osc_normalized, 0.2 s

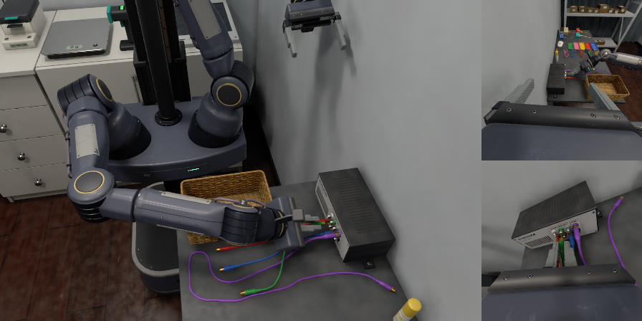R 472 329 848, -19 83 -52, 94 0 -34, 10. L 157 399 1124, 90 2 -43, -1 -100 -7, 110. Camera 900 77 1571, -67 12 -73, 17 98 0

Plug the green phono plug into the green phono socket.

[0.000, 0.000, 0.000, 0.000, 0.000, 0.000, 1.00, 0.000, 0.000, 0.000, 0.000, 0.000, 0.000, -1.00]
